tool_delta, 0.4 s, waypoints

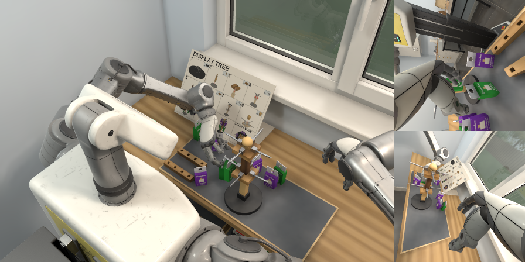R 345 839 634, 0 100 0, -18 0 98, 82, tips 11 2 134, 26 99 135, 7 100 135, -11 43 71. L 46 1059 895, 60 76 -24, 36 0 93, 61, tips 12 -12 134, 26 -89 136, 7 -90 135, -11 -44 71. Base. Camera 1192, -3 72 69, 100 5 0

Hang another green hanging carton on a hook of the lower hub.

R500500500t500499500i500500500m500500500r500500500 L514500517499501501495t501497500i499501500m500502500r500500499 B500500500
